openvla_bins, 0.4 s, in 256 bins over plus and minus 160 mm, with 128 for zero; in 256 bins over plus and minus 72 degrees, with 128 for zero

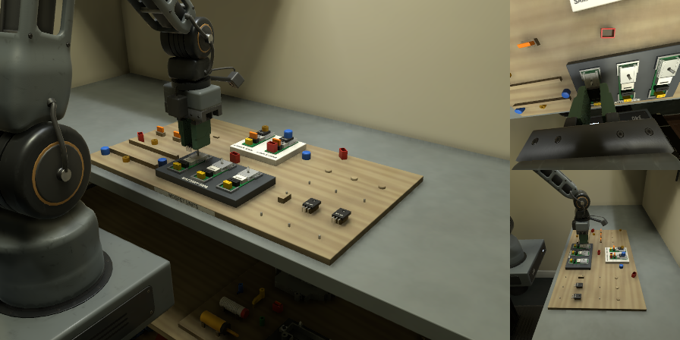R -111 -58 938, 2 90 43, 78 26 -57, 19. Base. Camera 426, -2 -90 -43

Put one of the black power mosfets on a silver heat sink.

126 131 132 128 128 128 0 128 128 128
